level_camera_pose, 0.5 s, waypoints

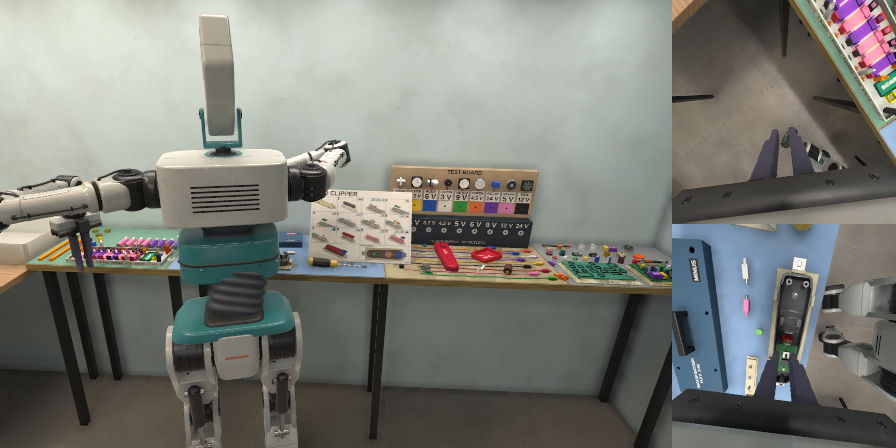R -304 631 1431, -12 99 1, -4 1 -100, 18. L -777 613 1200, 0 100 0, 51 0 86, 18. Base. Camera 712, 1 35 94, 100 -2 0
R424658608488599501496501400018 L306653550500600500551500586018 B500500500

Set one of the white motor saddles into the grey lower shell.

R468656620488599501496501400021
